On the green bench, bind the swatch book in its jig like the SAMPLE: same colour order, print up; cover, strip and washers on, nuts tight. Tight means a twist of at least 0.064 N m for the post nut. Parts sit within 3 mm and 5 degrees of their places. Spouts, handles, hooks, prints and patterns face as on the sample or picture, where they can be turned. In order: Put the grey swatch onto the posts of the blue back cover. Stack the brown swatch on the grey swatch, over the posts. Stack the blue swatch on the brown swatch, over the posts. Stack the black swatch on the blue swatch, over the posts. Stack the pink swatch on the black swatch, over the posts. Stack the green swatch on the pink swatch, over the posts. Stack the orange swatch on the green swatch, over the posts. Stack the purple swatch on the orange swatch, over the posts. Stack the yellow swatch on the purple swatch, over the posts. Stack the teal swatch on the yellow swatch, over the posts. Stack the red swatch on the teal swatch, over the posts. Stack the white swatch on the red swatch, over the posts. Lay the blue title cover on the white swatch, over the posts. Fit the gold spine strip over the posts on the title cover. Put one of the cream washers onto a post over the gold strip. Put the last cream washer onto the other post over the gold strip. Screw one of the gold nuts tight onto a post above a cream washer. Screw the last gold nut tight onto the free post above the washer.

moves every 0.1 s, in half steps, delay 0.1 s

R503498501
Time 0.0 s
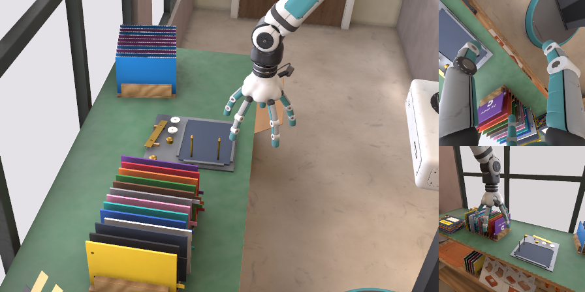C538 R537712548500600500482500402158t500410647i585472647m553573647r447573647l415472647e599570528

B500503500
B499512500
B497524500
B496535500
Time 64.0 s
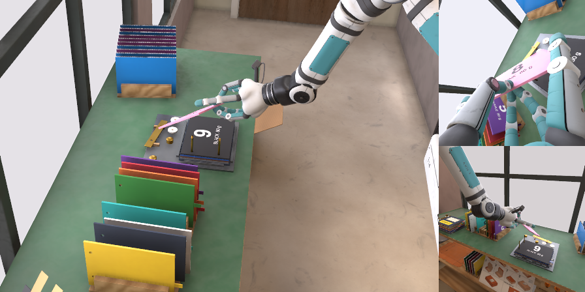C538 R512718574416545529532585458001t500491645i596469642m505507645r494506646l411471645e595600518

R531544559526482523500
R529546555527482525500
R529546550527482525500
R529544544524484524500
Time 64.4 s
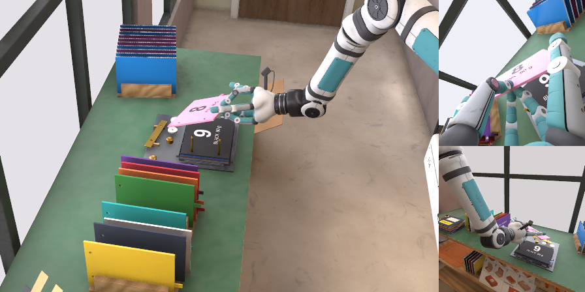C538 R518727588406525522520596480001t500491645i596469642m505507645r494506646l411471645e600622532

R526538539523484522500
R519534529522486519500
R515526519518490516500
R512518512512494512500
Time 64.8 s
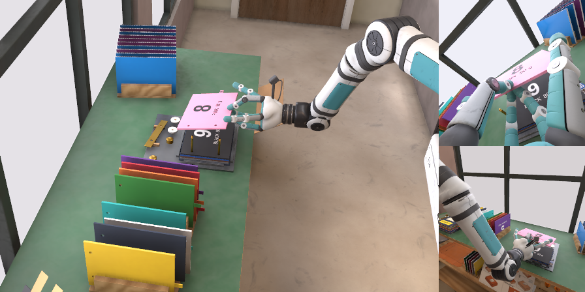C538 R523736596401506513506600499001t500491645i596469642m505507645r494506646l411471645e607646538

R507510506508496507500
R504502500
R504498498
hold
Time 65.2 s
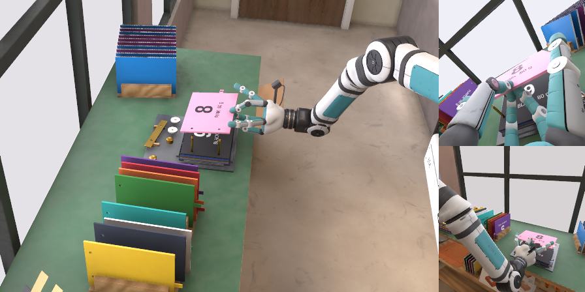C538 R524739598400500509500600505001t500491645i596469642m505507645r494506646l411471645e609656538

hold
hold
R501496497501500502500
R499502498500498504500
R497514499500492511500
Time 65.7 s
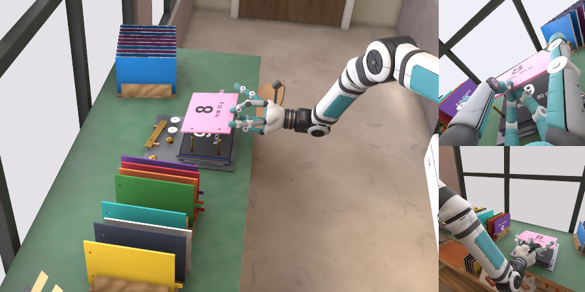C538 R524739598400499509500600505001t500491645i596469642m505507645r494506646l411471645e609656538

R499522498502490510500
R502522495
R503516497
R501512497
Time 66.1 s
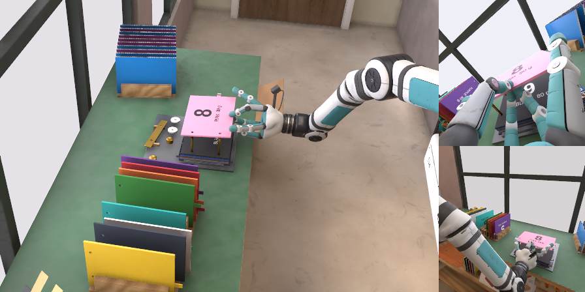C538 R524744598400494504495600506001t500491645i596469642m505507645r494506646l411471645e610667536

R501510497
R501508497
R501510497
R501512497
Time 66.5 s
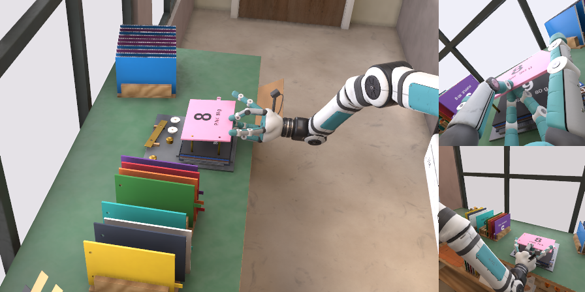C538 R524747598400494504495600506001t500491645i596469642m505507645r494506646l411471645e611671535

R501514497
R502518499
R502522499503500501500
R503520497
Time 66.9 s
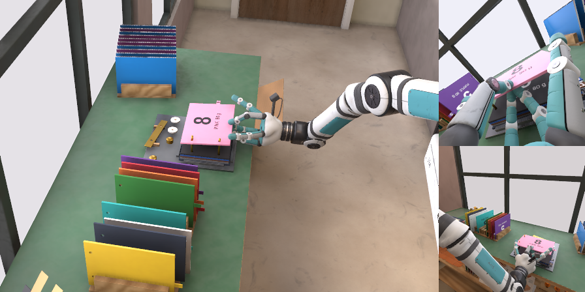C538 R524751598400494504495600506001t500491645i596469642m505507645r494506645l411471645e611677533

R503514497
R501508497m489483486
hold
hold
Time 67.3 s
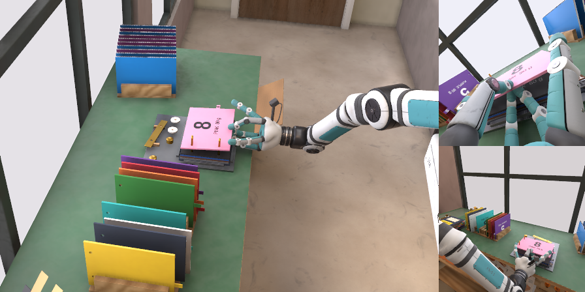C538 R524755598400494504495600507001t500491645i596469642m505507645r494506645l411471645e613684530

hold
hold
hold
R502496495
hold
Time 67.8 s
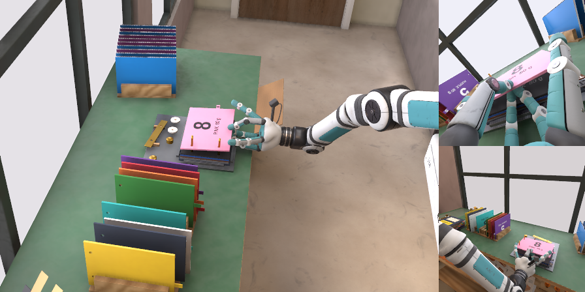C538 R524755598400494504495600507001t500491645i596469642m506506645r495506645l411471645e613684530

hold
hold
R503496497t500513491m493490492r507490492
R506498495t500502499m499498499r501498499
R513500494t500499500m500501500r500501500
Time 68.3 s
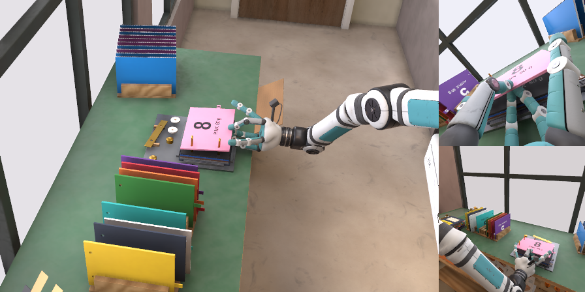C538 R524755598400494504495600507001t500491646i596469642m506506645r495506645l411471645e612683531

R521500493
R534496487501502497500t500500499m500500499r500500499
R539490478499504494500t500499499r500500499
R520478471493506490500t500498500i505498497m501501499r499502500l493498497
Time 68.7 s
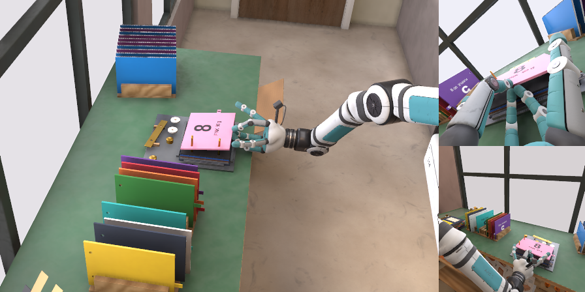C538 R528755596400495505495600507006t500490646i596469642m507509647r493508646l411471645e613679533

R498470466485508487500t500498501i509497494l487496492
R487466462482510484500t500498501i512496491m500502501r499503501l484495490
R480462456478512479500t500498501m500502501l486495490
R470456452471516476500i507498494l490496492
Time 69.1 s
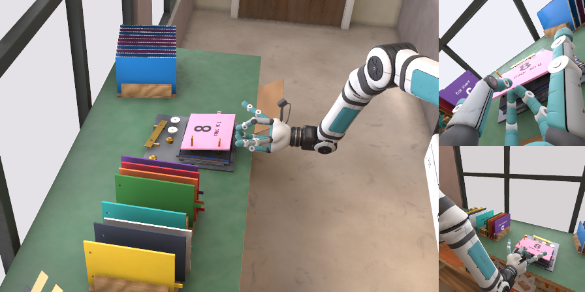C538 R529750590401505512505600498009t500487646i604466637m508510646r492510646l400468639e609657538

R463452447467520471500l493497494
R456450436464524468500i504499496l495498496
R448448427462528464500
R439450422459532463500
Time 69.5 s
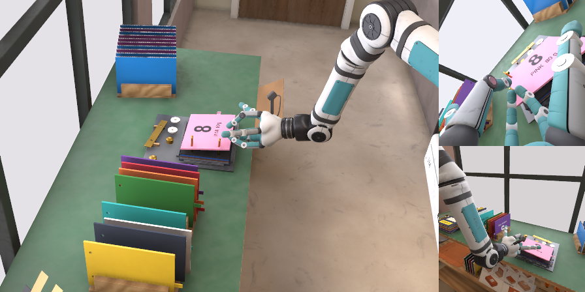C538 R521741579407529522523593472012t500486647i609465633m508511647r492511646l389464630e598628533

R433450418459534462500i504498496
R430454413459536463500i504498496
R429456409461538463500
R430458407462538464500i504499497
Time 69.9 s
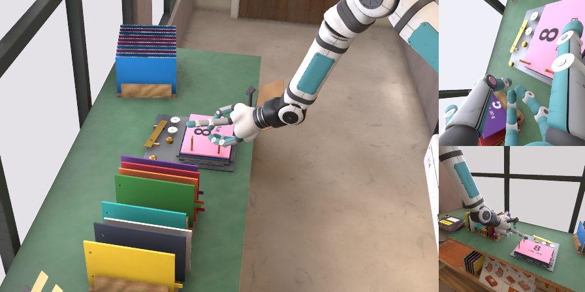C538 R507732562426561530534571439012t500486647i610464632m508511647r492511646l387463629e586602512

R429460405463538466500
R432466403465540465500i502500498
R432468403465542465500
R436474402465542465500
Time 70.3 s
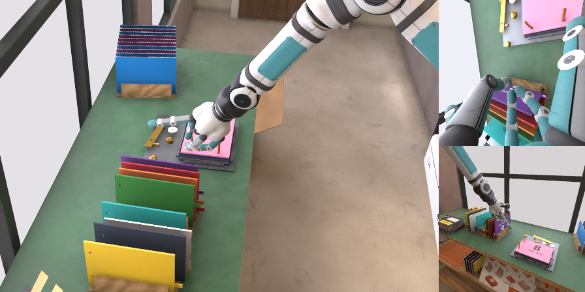C538 R492724541454584527526542413012t500486647i613464629m508511647r492511646l388463629e578593492

R441482402465542465500
R449492416468538468500
R458500431472534473500
R472508451478528479500
